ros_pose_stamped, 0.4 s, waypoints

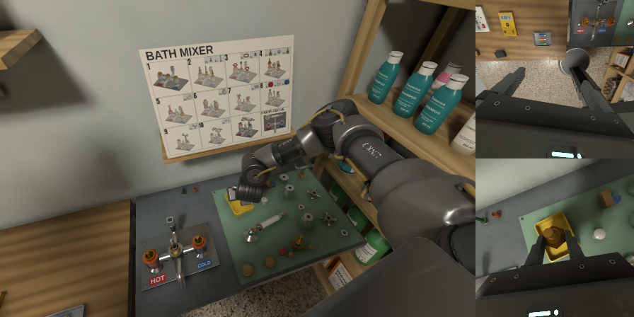R 588 -288 81, 55 -16 -82, -27 -96 0, 38. L 400 271 531, 0 0 -100, -39 -92 0, 110. Base. Head -27 43. Camera 124 -38 767, 65 -33 -69, -46 -89 0
right_pose: {position: {x: 0.5876, y: -0.2880, z: 0.0808}, orientation: {x: 0.945, y: -0.132, z: 0.295, w: 0.042}}
right_gripper: {position: 0.0383}
left_pose: {position: {x: 0.4000, y: 0.2707, z: 0.5311}, orientation: {x: 0.980, y: -0.200, z: 0.000, w: 0.001}}
left_gripper: {position: 0.1100}
base: {forward: 0.0000, left: 0.0000, turn_left: 0.000}
head: {pan: -0.476, tilt: 0.757}

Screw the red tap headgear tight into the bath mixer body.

right_pose: {position: {x: 0.5527, y: -0.1535, z: 0.1305}, orientation: {x: 0.953, y: -0.060, z: 0.296, w: 0.020}}
right_gripper: {position: 0.0282}
left_pose: {position: {x: 0.3998, y: 0.2707, z: 0.5312}, orientation: {x: 0.980, y: -0.200, z: 0.000, w: 0.001}}
base: {forward: 0.0002, left: 0.0000, turn_left: 0.000}
head: {pan: -0.474, tilt: 0.758}
